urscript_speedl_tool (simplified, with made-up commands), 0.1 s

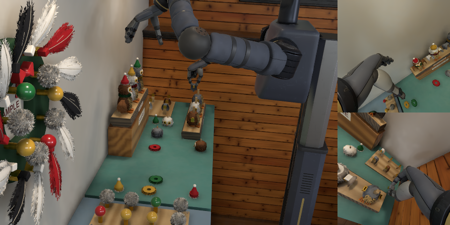R 167 628 2019, 1 100 4, -99 0 12, 3, tips 15 34 124, 16 58 125, 7 45 63, -10 43 56, -22 41 51. L -72 294 1448, 0 100 0, 98 0 -20, 96, tips 15 12 123, 21 -106 124, 4 -106 125, -13 -107 122, -28 -104 102. Base. Camera 775, 2 37 93, 100 -5 0

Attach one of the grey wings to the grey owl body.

right: speedl(in_tool([-0.007, -0.067, 0.072, 0.02, -0.05, -0.01]), a=5)
right: rq_move(255)
right: set_thumb([0.000, 0.000, 0.000])
right: set_index([0.000, 0.000, 0.000])
right: set_middle([0.000, 0.000, 0.000])
right: set_ring([0.000, 0.000, 0.000])
right: set_little([0.000, 0.000, 0.000])
left: speedl(in_tool([0.000, 0.000, 0.000, 0.00, 0.00, 0.00]), a=5)
left: rq_move(0)
left: set_thumb([0.000, 0.000, 0.000])
left: set_index([0.000, 0.000, 0.000])
left: set_middle([0.000, 0.000, 0.000])
left: set_ring([0.000, 0.000, 0.000])
left: set_little([0.000, 0.000, 0.000])
set_base([0.000, 0.000, 0.00])
